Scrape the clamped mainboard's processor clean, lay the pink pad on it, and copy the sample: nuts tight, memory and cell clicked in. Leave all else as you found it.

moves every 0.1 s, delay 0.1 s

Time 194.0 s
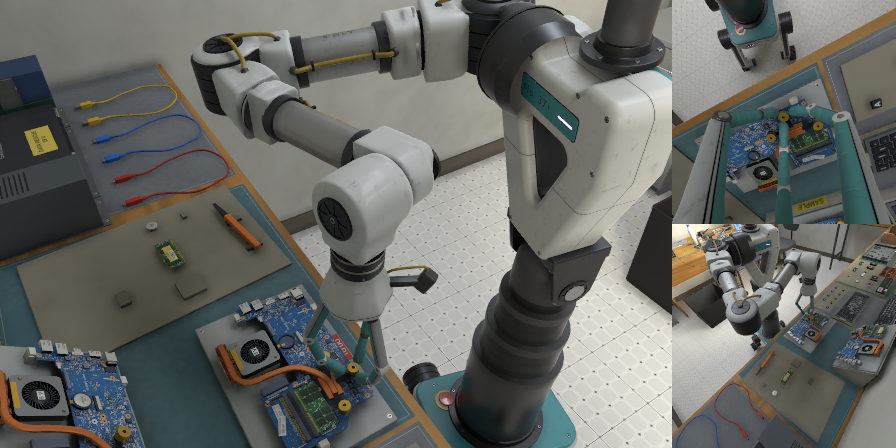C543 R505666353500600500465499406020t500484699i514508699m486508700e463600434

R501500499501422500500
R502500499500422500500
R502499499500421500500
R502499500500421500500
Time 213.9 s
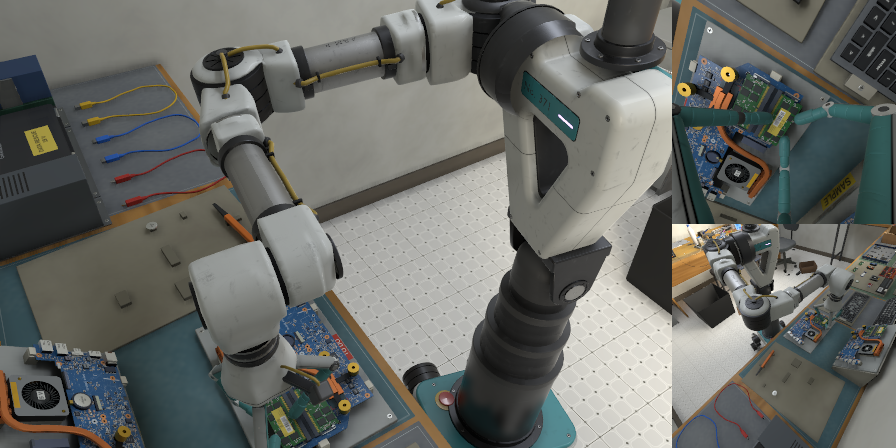C543 R481675334508600502414508450032t500476667i518512667m482512666e464600424

Rt500494501i507503501m493503501
Rt500494502i504502501m496502501
Rt500494502
hold
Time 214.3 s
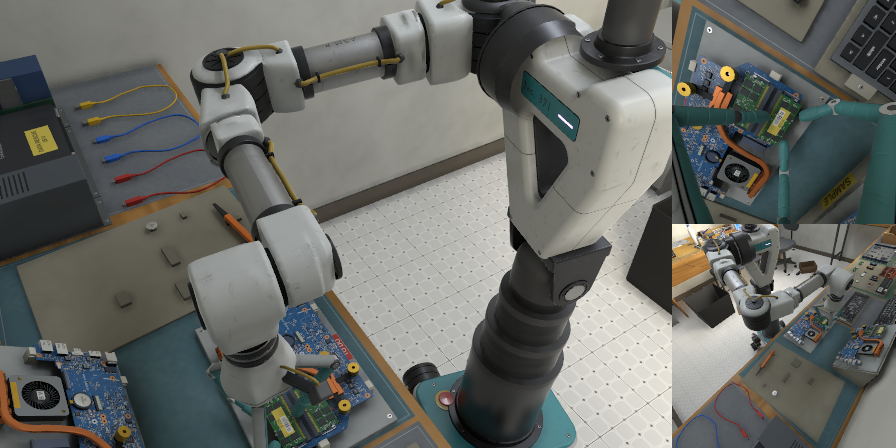C543 R481675334508600502414508450044t500472667i525514668m475515667e465600424

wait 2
R502499500t500497502
R502498500500500501500
R503496500499500503500t500499501
R504494501498500506500t500502499
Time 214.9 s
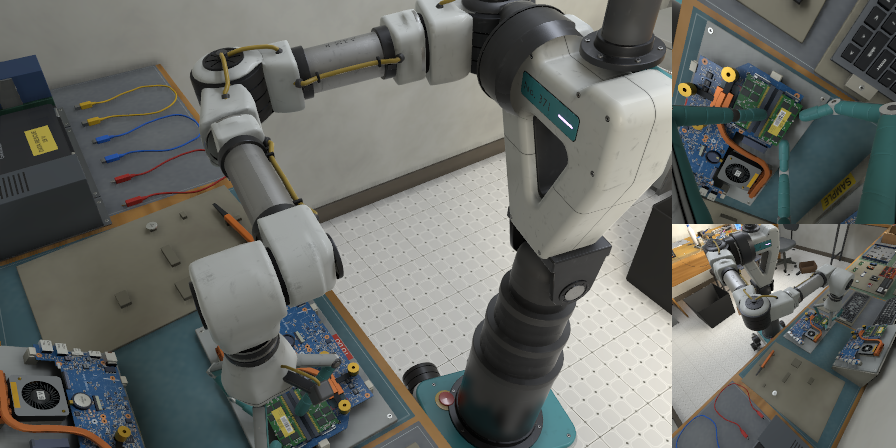C543 R481675334507600502414508450047t500468669i525515668m475515668e464600424

R505494501498500507500t500503499
R504496501498500506500
hold
hold
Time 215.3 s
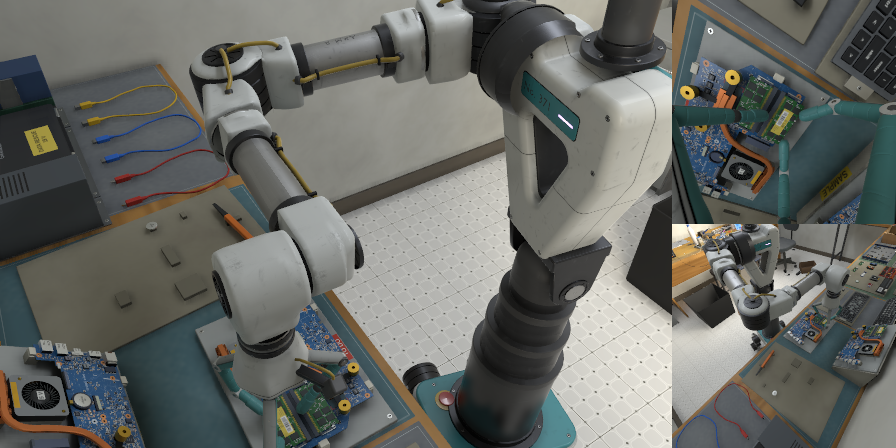C543 R482674335501600500414501450045t500471668i525515668m475515668e464599424

hold
hold
Rt500506500i495497500m505497500
Rt500512500i490494500m510494500
Rt500512500i489494500m510494500
